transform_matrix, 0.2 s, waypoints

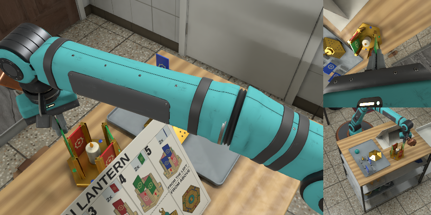R 748 453 1003, 0 0 -100, 11 99 0, 3. Base. Camera 259 492 1581, 54 -35 -77, -56 -83 -2
matrix: -0.994 0.109 0.001 0.748 0.109 0.994 0.002 0.453 0.000 0.002 -1.000 1.003; gripper: 0.003
base: 0.000 0.000 0.000

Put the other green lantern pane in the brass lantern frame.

matrix: -0.994 0.110 0.000 0.747 0.110 0.994 0.000 0.453 0.000 0.000 -1.000 1.000; gripper: 0.000
